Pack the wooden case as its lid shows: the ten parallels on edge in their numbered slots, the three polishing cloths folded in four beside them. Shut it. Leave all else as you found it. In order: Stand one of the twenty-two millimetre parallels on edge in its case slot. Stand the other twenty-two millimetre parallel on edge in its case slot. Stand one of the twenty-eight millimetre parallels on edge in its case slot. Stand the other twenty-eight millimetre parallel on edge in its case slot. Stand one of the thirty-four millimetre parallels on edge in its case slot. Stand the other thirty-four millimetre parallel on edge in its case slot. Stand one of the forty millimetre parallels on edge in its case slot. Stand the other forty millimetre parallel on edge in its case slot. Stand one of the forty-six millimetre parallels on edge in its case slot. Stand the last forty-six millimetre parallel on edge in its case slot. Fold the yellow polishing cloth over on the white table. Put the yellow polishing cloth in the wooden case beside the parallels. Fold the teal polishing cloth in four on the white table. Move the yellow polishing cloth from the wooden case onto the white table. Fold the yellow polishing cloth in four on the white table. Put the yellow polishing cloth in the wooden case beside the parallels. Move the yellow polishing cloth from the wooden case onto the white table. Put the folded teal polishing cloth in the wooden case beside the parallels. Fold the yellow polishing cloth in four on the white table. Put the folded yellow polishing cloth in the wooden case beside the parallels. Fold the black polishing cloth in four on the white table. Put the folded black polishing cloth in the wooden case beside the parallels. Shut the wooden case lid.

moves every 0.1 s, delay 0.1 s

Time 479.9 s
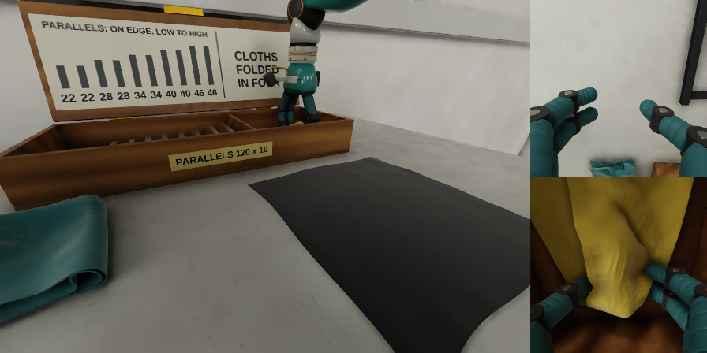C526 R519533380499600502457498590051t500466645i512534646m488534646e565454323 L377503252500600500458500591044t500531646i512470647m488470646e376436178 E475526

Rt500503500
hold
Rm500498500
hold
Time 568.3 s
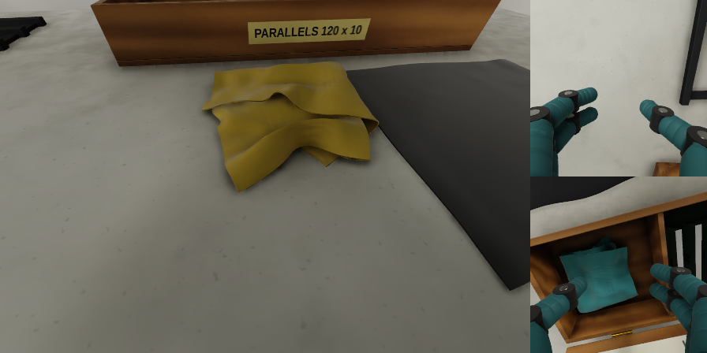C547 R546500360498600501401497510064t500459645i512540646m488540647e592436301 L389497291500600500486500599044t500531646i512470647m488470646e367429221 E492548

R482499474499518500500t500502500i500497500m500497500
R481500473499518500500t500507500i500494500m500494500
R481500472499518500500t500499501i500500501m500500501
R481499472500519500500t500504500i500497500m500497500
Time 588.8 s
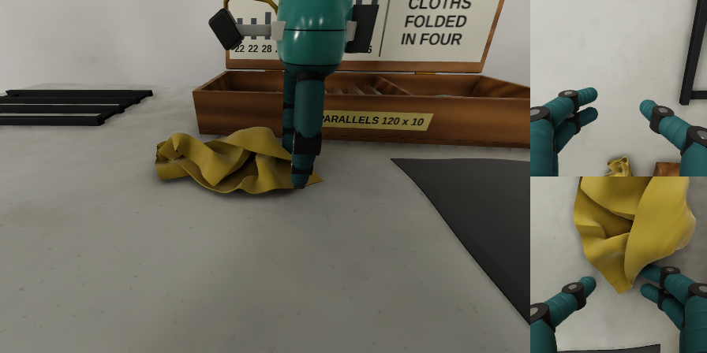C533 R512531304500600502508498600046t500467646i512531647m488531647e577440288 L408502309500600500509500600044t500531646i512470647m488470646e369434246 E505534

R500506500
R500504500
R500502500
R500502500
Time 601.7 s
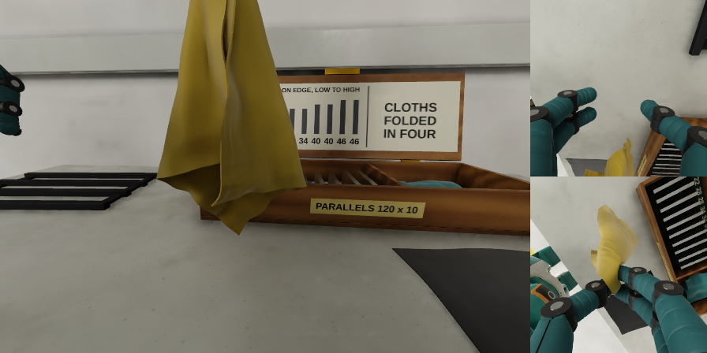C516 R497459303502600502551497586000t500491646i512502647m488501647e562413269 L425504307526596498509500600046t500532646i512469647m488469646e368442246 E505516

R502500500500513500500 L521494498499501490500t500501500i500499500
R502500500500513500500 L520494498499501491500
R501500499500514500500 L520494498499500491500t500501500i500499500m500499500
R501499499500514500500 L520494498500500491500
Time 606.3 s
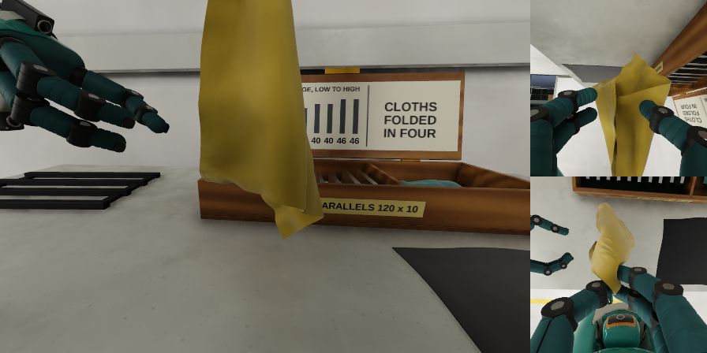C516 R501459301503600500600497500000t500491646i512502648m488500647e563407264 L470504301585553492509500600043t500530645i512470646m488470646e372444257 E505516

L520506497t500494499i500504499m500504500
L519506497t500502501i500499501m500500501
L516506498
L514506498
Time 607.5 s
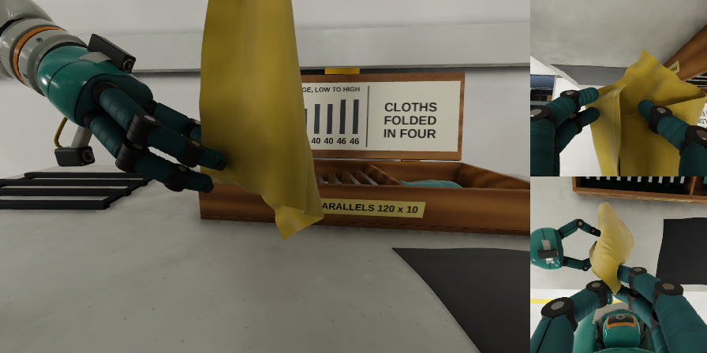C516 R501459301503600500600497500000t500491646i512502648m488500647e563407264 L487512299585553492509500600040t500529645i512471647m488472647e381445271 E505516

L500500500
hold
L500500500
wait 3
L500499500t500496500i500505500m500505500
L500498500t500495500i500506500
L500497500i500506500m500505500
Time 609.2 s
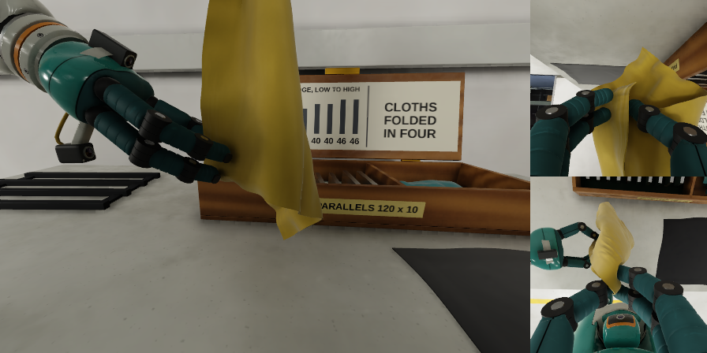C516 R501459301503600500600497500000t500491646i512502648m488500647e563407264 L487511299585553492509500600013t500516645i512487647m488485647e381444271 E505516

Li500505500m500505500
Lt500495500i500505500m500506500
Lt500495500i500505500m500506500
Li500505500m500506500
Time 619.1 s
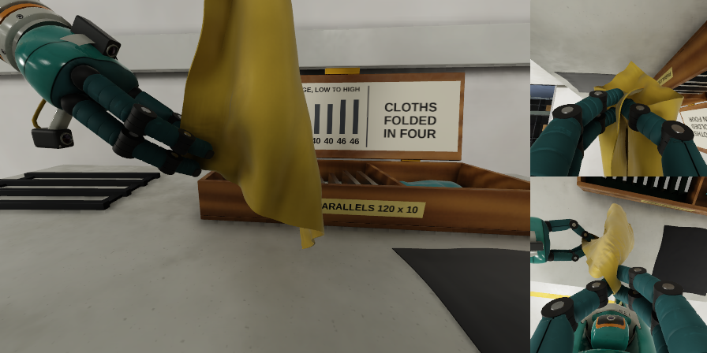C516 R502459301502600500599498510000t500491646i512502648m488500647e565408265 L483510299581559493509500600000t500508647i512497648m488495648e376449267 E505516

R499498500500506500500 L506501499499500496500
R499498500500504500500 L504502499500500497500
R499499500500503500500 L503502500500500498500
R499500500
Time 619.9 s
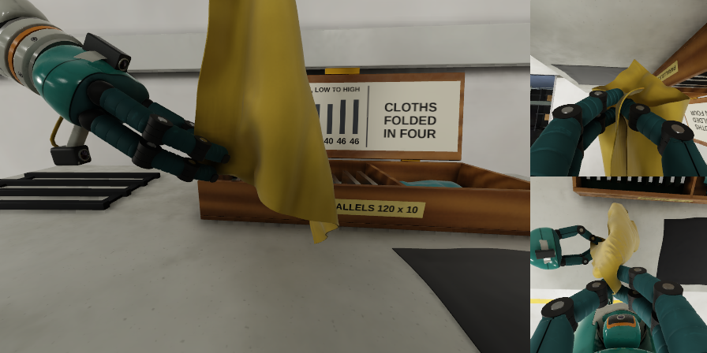C516 R501459301502600500600498500000t500491646i512502648m488500647e564408264 L486512299585553492509500600000t500508647i512497648m488495648e377453269 E505516

Lt500485493i500512494m500513494
Lt500481490i500515492m500516492
Lt500490494i500506496m500507495
Lt500508498i500488499m500490498
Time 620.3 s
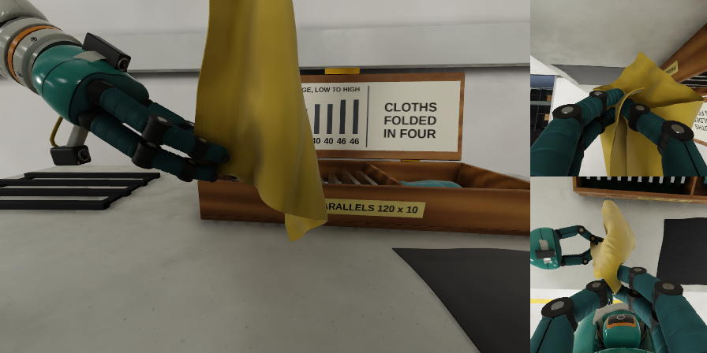C516 R501459301502600500600498500000t500491646i512502648m488500647e564408264 L486511299585553492509500600000t500508646i512497647m488496648e377453269 E505516

Lt500520499i500478499m500478498
Lt500522500i500475499m500476499
Lt500516501i500482500m500482500
Lt500506500i500491500m500492500
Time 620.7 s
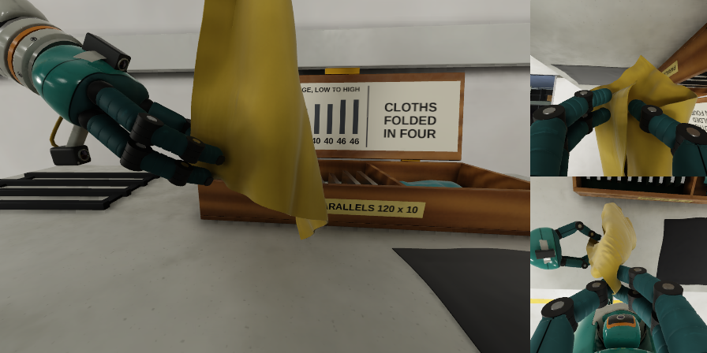C516 R501459301502600500600498500000t500491646i512502648m488500647e564408264 L486512299585553493509500600026t500523645i512481646m488480646e377453269 E505516

hold
hold
hold
hold
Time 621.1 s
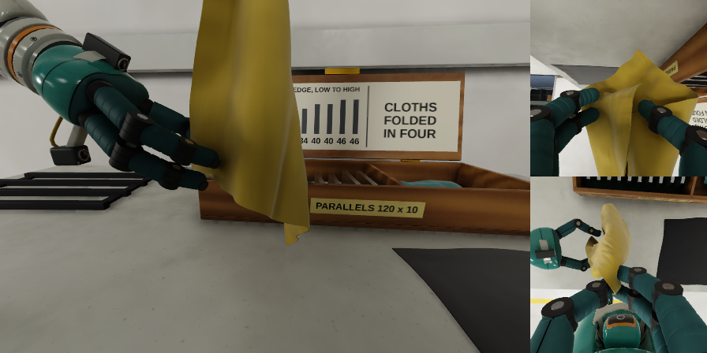C516 R501459301502600500600498500000t500491646i512502648m488500647e564408264 L486511299585553493509500600040t500529645i512472646m488472646e377453269 E505516

hold
hold
hold
hold
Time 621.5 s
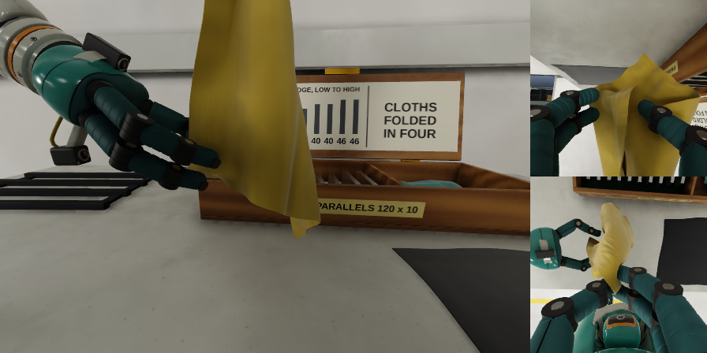C516 R501459301502600500600498500000t500491646i512502648m488500647e564408264 L486511299585553493509500600040t500529645i512472646m488472646e377453269 E505516

hold
hold
hold
hold
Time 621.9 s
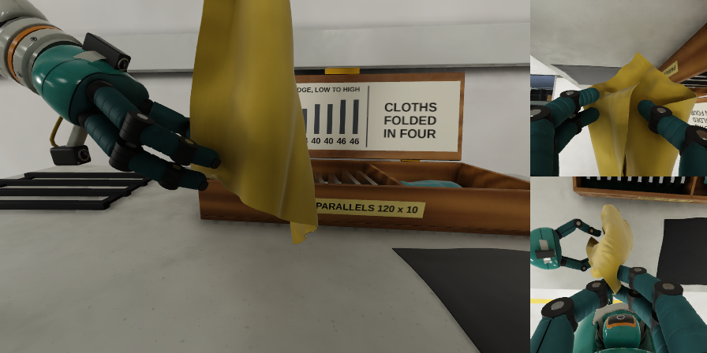C516 R501459301502600500600498500000t500491646i512502648m488500647e564408264 L486511299585553493509500600040t500529645i512472646m488472646e377453269 E505516

hold
hold
hold
hold
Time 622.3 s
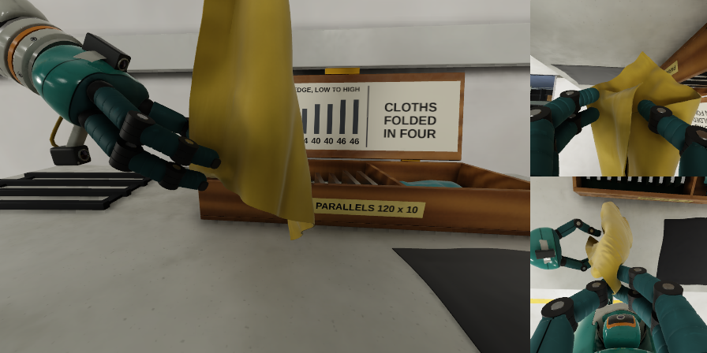C516 R501459301502600500600498500000t500491646i512502648m488500647e564408264 L486512299585553492509500600040t500529645i512472646m488472646e377453269 E505516

hold
hold
hold
hold
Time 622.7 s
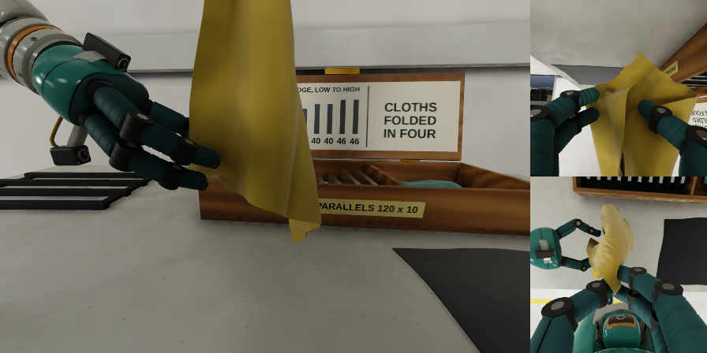C516 R501459301502600500600498500000t500491646i512502648m488500647e564408264 L486511299585553492509500600040t500529645i512472646m488472646e377453269 E505516

hold
hold
hold
hold
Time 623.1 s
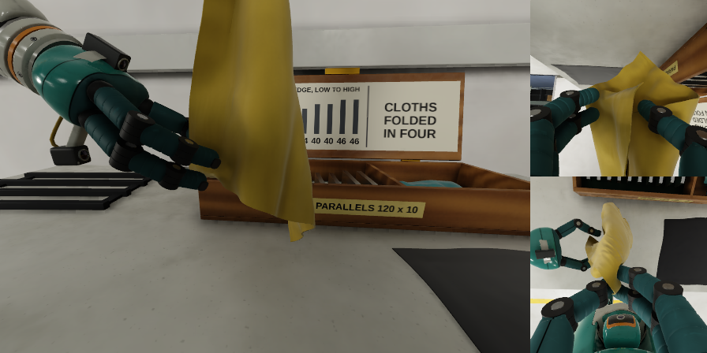C516 R501459301502600500600498500000t500491646i512502648m488500647e564408264 L486511299585553492509500600040t500529645i512472646m488472646e377453269 E505516

hold
hold
hold
hold
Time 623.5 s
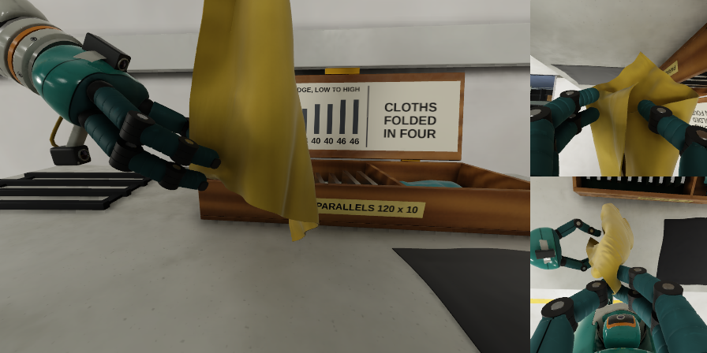C516 R501459301502600500600498500000t500491646i512502648m488500647e564408264 L486511299585553492509500600040t500529645i512472646m488472646e377453269 E505516

hold
L499500500
L498501501
L496501502
L495501502
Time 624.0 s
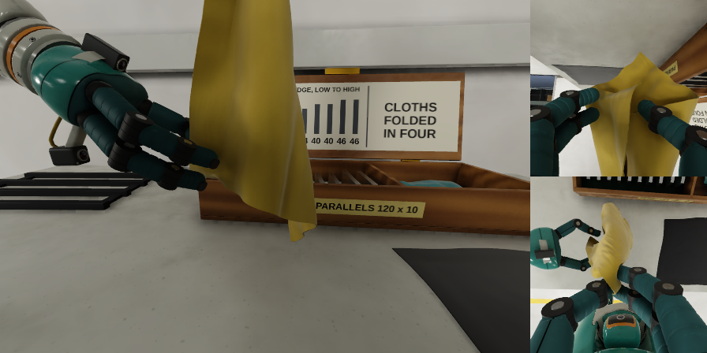C516 R501459301502600500600498500000t500491646i512502648m488500647e564407264 L486512299585553493509500600040t500529645i512472646m488472646e377453269 E505516

L493501503
L492502504
L492502504
L494501503
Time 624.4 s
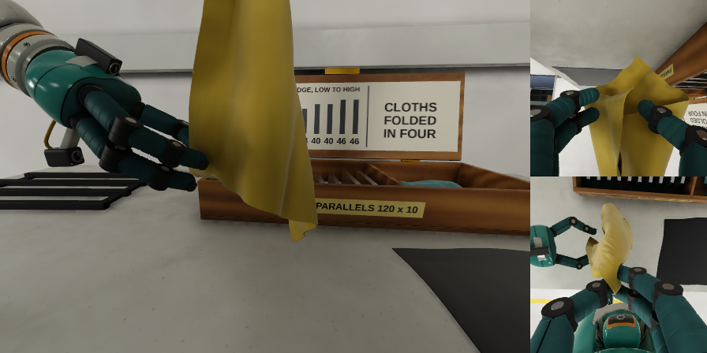C516 R501459301502600500600498500000t500491646i512502648m488500647e564408264 L483512301585553493509500600040t500529645i512472646m488472646e375454267 E505516

L496500502
hold
hold
L500501500
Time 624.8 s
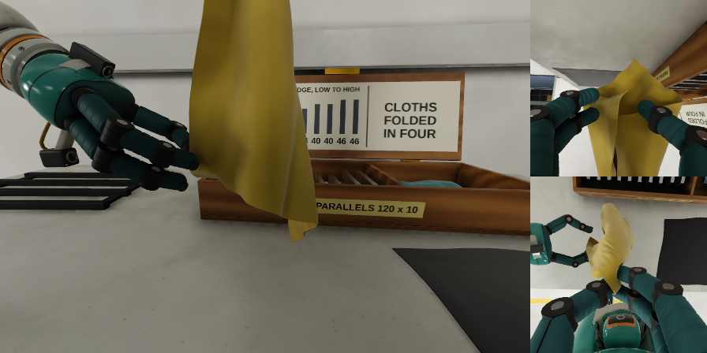C516 R501459301502600500600498500000t500491646i512502648m488500647e564408264 L481512302585553493509500600040t500529645i512472646m488472646e375454266 E505516

hold
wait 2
Lt500496500i500504500m500503500
Lm500504500
Lt500496500i500504500
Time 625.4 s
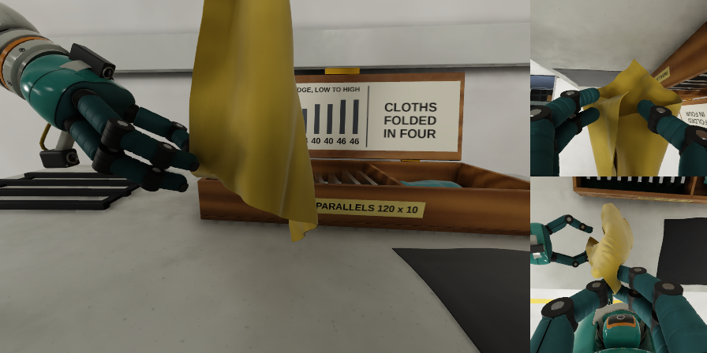C516 R501459301502600500600498500000t500491646i512502648m488500647e564408264 L481513302585553493509500600037t500527645i512473646m488473646e375454267 E505516

Lt500496500i500504500m500504500
Lt500496500i500504500m500504500
Lt500496500i500504500
Lt500496500i500504500m500504500
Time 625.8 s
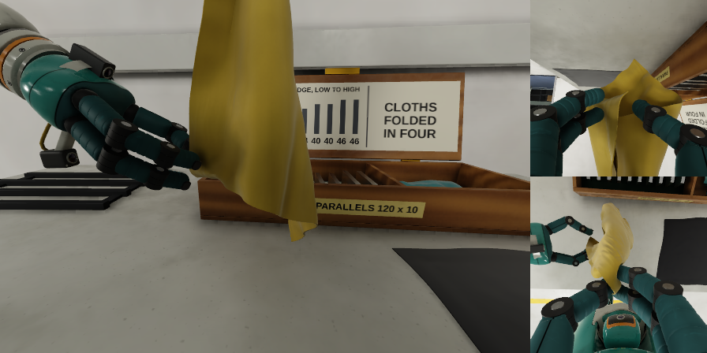C516 R501459301502600500600498500000t500491646i512502648m488500647e564408264 L481513302585553493509500600027t500522645i512478646m488478646e375454267 E505516

Lt500496500i500504500m500504500
Lt500496500i500504500
Lt500496500i500504500m500504500
Lt500496500i500504500m500504500
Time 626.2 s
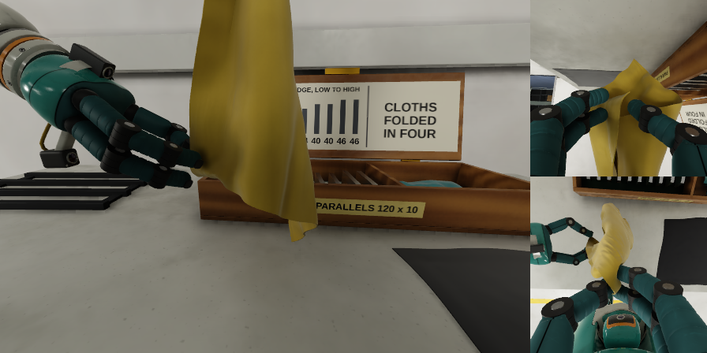C516 R501459301502600500600498500000t500491646i512502648m488500647e564408264 L481513302585553493509500600019t500518645i512482646m488482646e375454267 E505516

Lt500496500i500504500
Lt500496500i500504500m500504500
Lt500496500i500504500m500504500
Lt500496500i500504500
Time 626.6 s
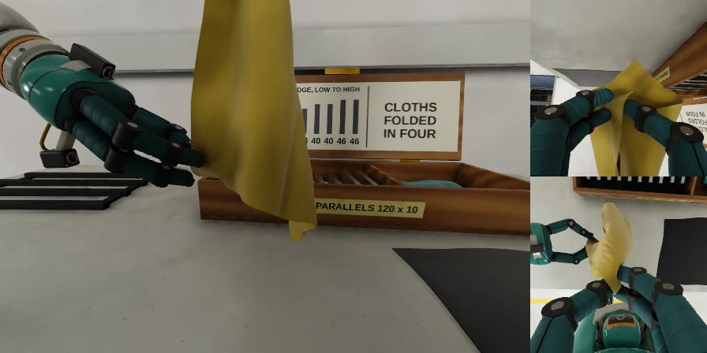C516 R501459301502600500600498500000t500491646i512502648m488500647e564408264 L481513302585553493509500600010t500513645i512487646m488486646e375454267 E505516

Lt500496500i500504500m500504500
Lt500496500i500504500m500504500
Lt500496500i500504500m500504500
Lt500496500i500504500m500504500
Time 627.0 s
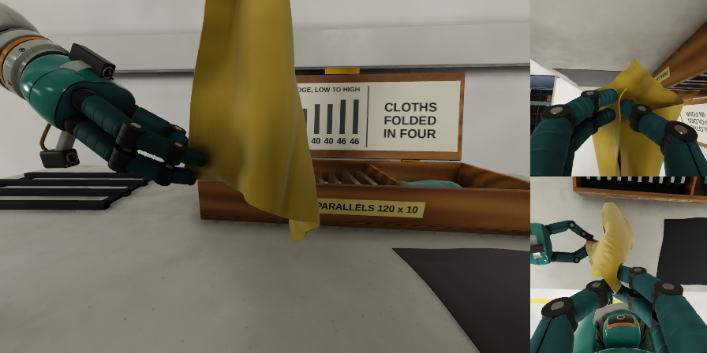C516 R501459301502600500600498500000t500491646i512502648m488500647e564408264 L481513302585553493509500600001t500508645i512491646m488490646e375454267 E505516

Lt500496500i500505500m500504500
Lt500495500i500506500m500505500
Lt500499499i500507499m500506499
Lt500499499i500508499m500507499
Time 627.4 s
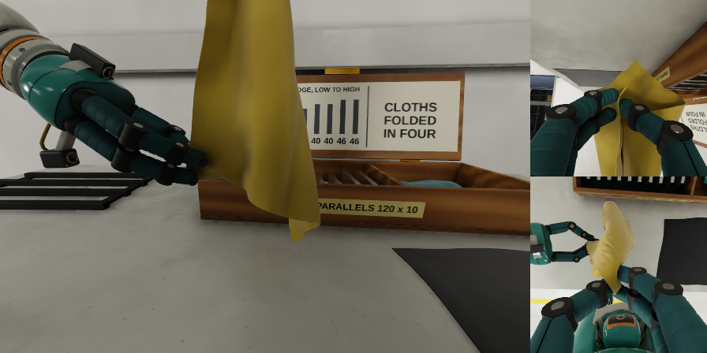C516 R501459301502600500600498500000t500491646i512502648m488500647e564408264 L481513302585553493509500600000t500508647i512493648m488491648e375454267 E505516

Lm500508499
Lm500508499
Lt500493497i500506497m500505497
Lt500488496i500508496m500507496
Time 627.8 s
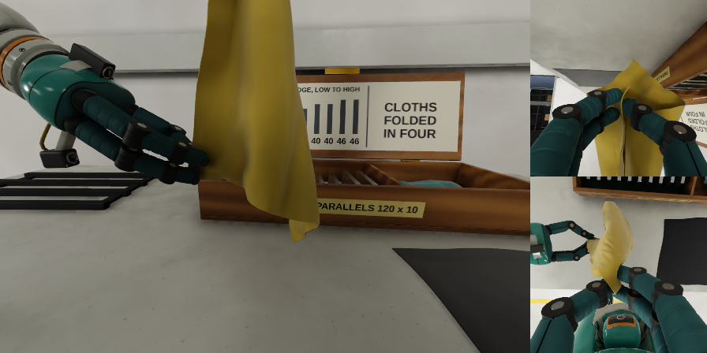C516 R501459301502600500600498500000t500491646i512502648m488500647e564408264 L481513302585553493509500600000t500511647i512496648m488494649e375454267 E505516

Lt500486494i500510495m500509495
hold
Lm500509496
hold
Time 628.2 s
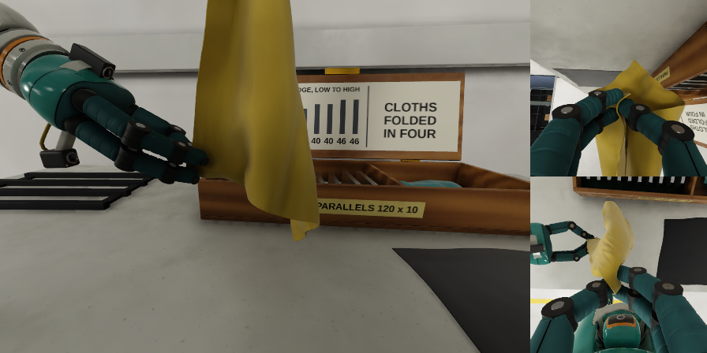C516 R501459301502600500600498500000t500491646i512502648m488500647e564408264 L481513302585553493509500600000t500508646i512497648m488494648e375454267 E505516

hold
hold
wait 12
R500500500500499500500 L499499500500500501500
R501501500500497500500 L498498500500500502500
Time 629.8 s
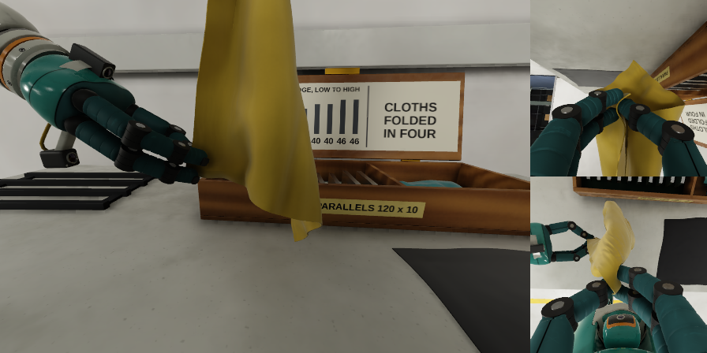C516 R501459301502600500600498500000t500491646i512502648m488500647e564408264 L481513302584553492509500600000t500508646i512497648m488494648e375454267 E505516

R502501500500496500500 L496498500500500503500
R503502500500495500500 L495497500500500504500
R503502499500494500500 L494496500500500504500
R503502499500493500500 L493496500501500505500
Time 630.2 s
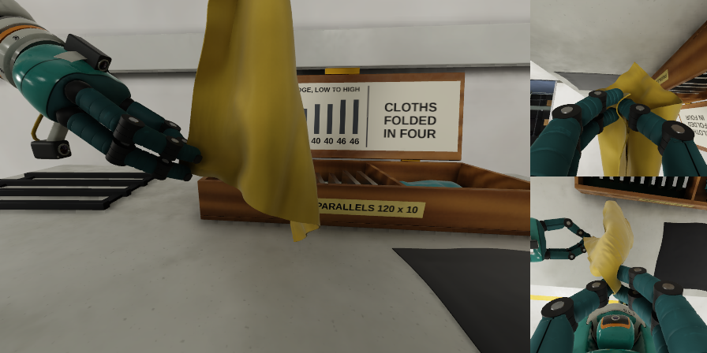C516 R502460301502600500600498507000t500491646i512502648m488500647e565408265 L479512302582557493509500600000t500508646i512497648m488494648e375452266 E505516

R503502500500492500500 L493495500501500506500
R504503500500491500500 L493494501500500506500
R505504500500490500500 L492494501500500506500
R505504499500490500500 L491493500500500507500
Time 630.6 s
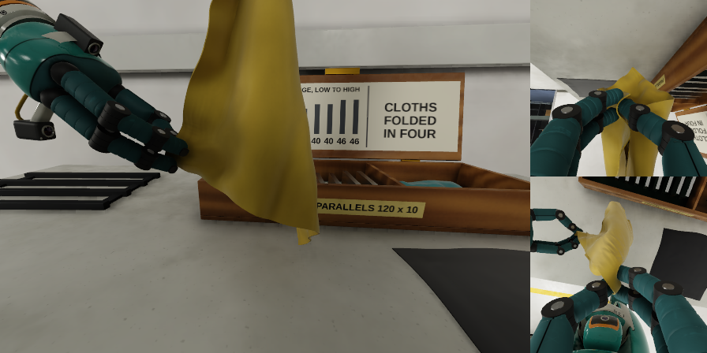C516 R503461301502600501598498520000t500491646i512502648m488500647e567409265 L476510302577564493509500600000t500508646i512497648m488494648e374449264 E505516

R505503499500489500500 L491491500501500508500
R505503499500488500500 L491490500501500509500
R505504500500487501500 L492490500501500509500
R506505500500487501500 L492489501501500509500
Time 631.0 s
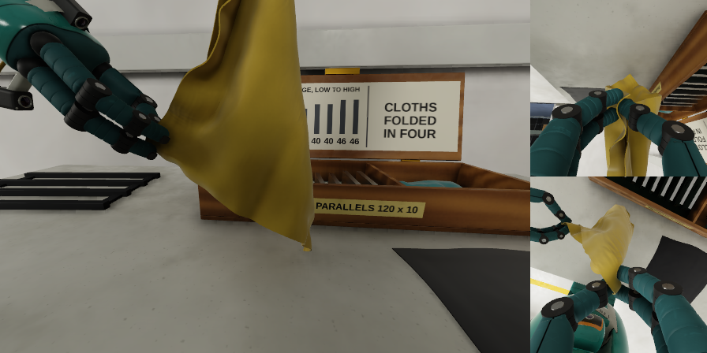C516 R505462301502600501593498536000t500491646i512501647m488501647e570411266 L471506302568573494509500600000t500508646i512497648m488494648e374445262 E505516

R506505499500487500500e507502500 L492488501500500509500
R506504499500486500500 L492487500500500509500
R506504499500486500500 L493487499501500509500
R507505500499486500500 L494487500501500510500
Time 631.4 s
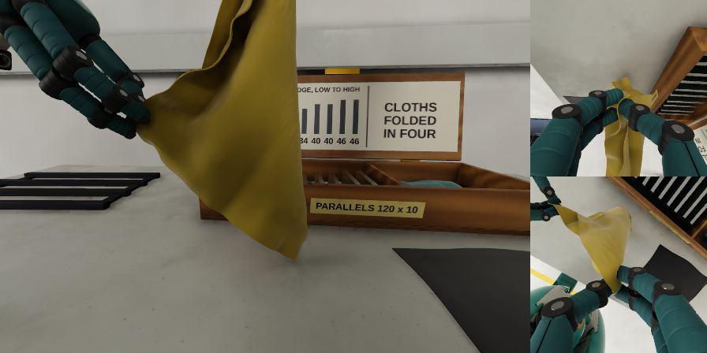C516 R508464300501600501583498555000t500491646i512501647m488501647e573412267 L467501302558582495509500600000t500508646i512497648m488494648e375441261 E505516

R507505500499486500500 L495486500500500510500
R506505499500485500500 L496485500500500510500e508487503
R506505499500485500500 L496485499501500510500e509486503
R506504499500486501500 L496485499501500510500
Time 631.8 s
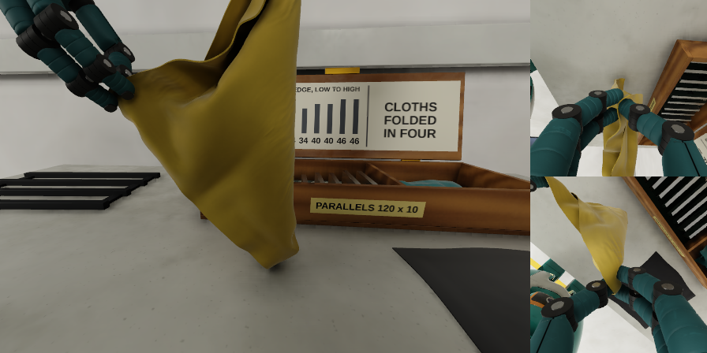C516 R511467300501600501569499572000t500491646i512501647m488501647e577415268 L465495302544589496509500600000t500508646i512497648m488494648e378437262 E505516

R506504499500486501500 L497485499501500509500
R507506500499486500500 L498486499500500509500
R506505500500487500500 L499485500500500509500
R506504500500487500500 L499484500501500509500
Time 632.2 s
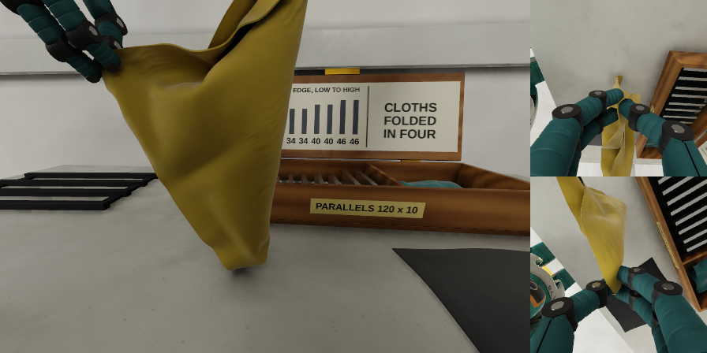C516 R514469300500600500552500585000t500491646i512501647m488502647e581418269 L463489302531595497509500600000t500508646i512497648m488494648e382432263 E505516

R506504499500487500500e506502499 L500485499501500509500
R505504499500488500500 L500486499501500509500
R505503499500489500500 L501486499501500508500
R505504500499489500500 L502487499500500507500
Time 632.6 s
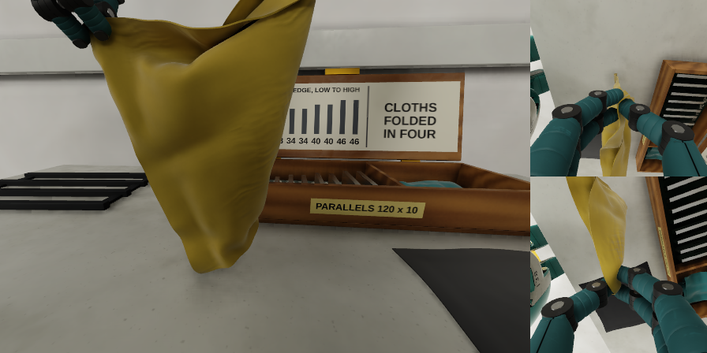C516 R516471299500600501535499594000t500491646i512501647m488502647e583419269 L462483302518598499509500600000t500508646i512497648m488494648e387427266 E505516

R504504500499489500500 L502488499500500507500
R504503499500491500500 L502489499500500507500
R504503499500492500500 L502489499501500506500
R504502500500492500500 L502491499501500505500
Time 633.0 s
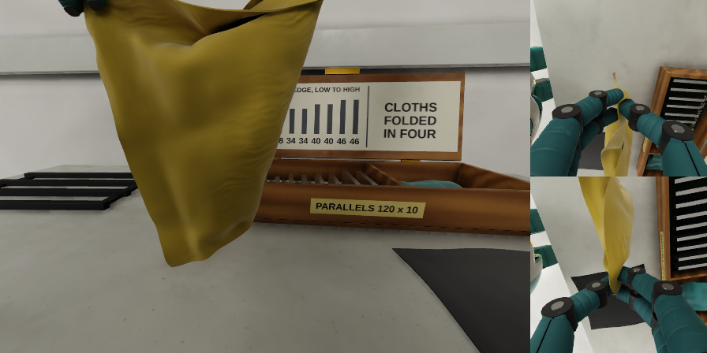C516 R518472299500600500521500598000t500491646i512501647m488502647e585422270 L463477302508600499509500600000t500508646i512497648m488494648e392423268 E505516

R503502500500493500500 L502492500500500504500e510491501
R502502500500495500500 L502493500500500503500
R501501500500496500500 L501495499500500503500
R501501500500497500500 L501497500500500502500
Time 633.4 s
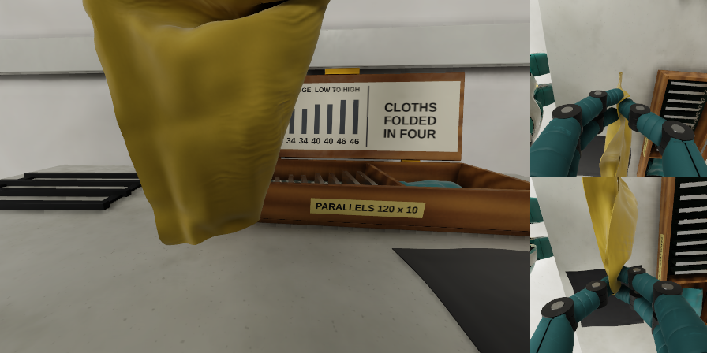C516 R519473299500600500512500599000t500491646i512501647m488502647e587423270 L463474301502600500509500600000t500508646i512497647m488494648e396420268 E505516

L501498500
R500501500500499500500 L500499500500500501500
hold
hold
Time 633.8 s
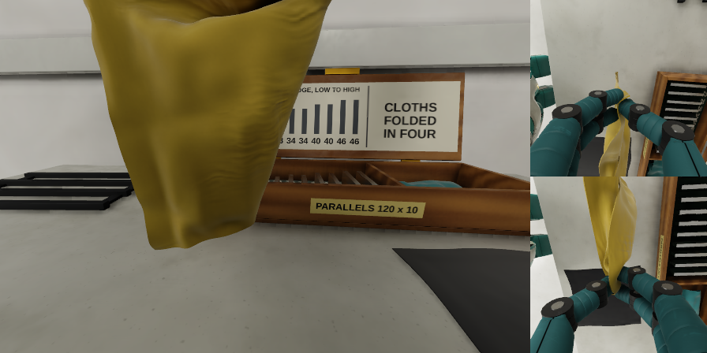C516 R519473299500600500509500600000t500491646i512501647m488502647e587423270 L464473302500600500509500600000t500508646i512497647m488494648e397419269 E505516

hold
R500500500500501500500
R500500500500503500500
R500499499500507500500
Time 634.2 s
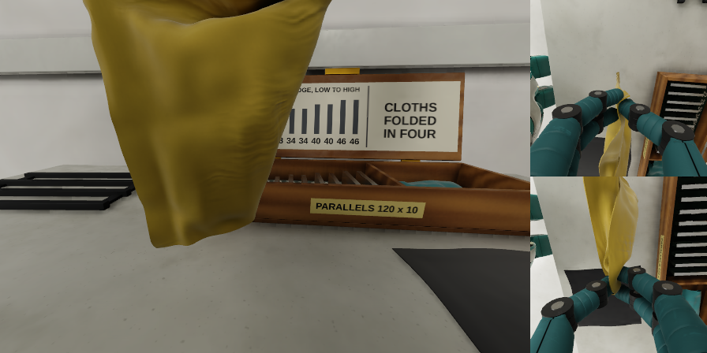C516 R519473299500600500510500600000t500491646i512501647m488502647e587423270 L464473302500600500509500600000t500508646i512497647m488494648e397419269 E505516

R500499499500511500500
R500500499500515500500
R500500499500518500500
R500500499500519500500e499493495
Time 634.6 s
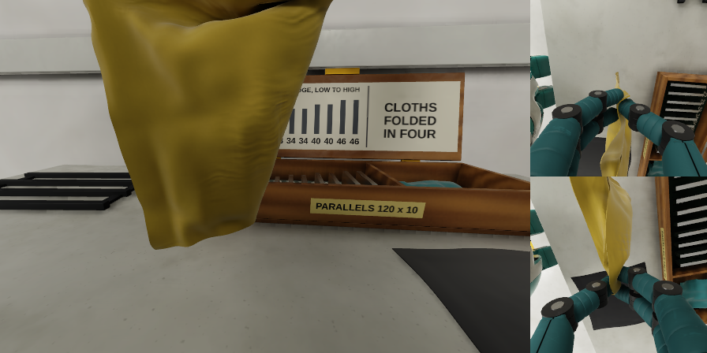C516 R519473299500600500529500596000t500491646i512501647m488502647e587422270 L464473302500600500509500600000t500508646i512497647m488494648e397419269 E505516

R500500500500518500500
R499500500500519500500
R499500499500519500500
R500500499500519500500
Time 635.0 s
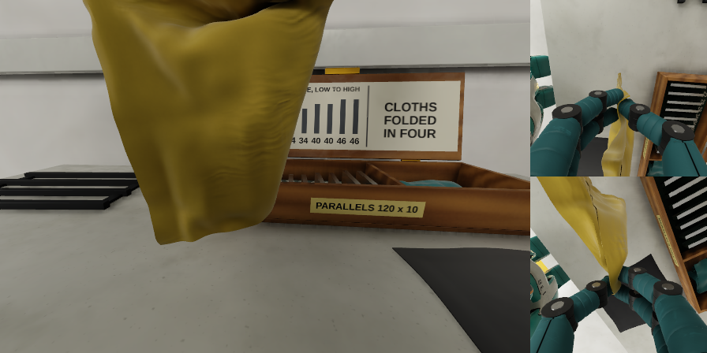C516 R519473299500600500555500584000t500491646i512501647m488501647e587420268 L464473302500600500509500600000t500508646i512497647m488494648e397419269 E505516

R500500499500519500500
R500500499500519500500
R500500499500519500500
R500500500500519500500e498493495
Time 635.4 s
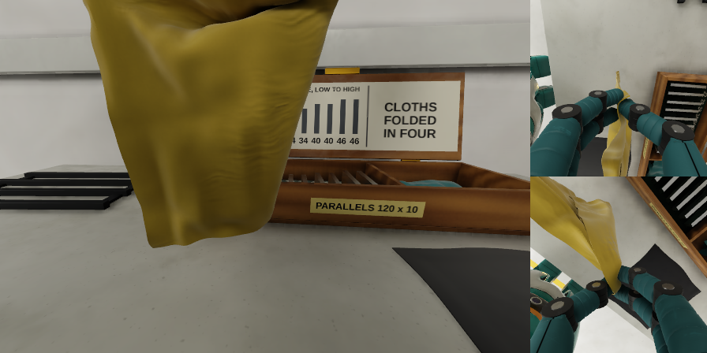C516 R519473298500600500577500564000t500491646i512502647m488501647e586418267 L464473302500600500509500600000t500508646i512497647m488494648e397419269 E505516

R500500499500518500500
R499500499500518500500
R500500499500519500500
R500500499500519500500
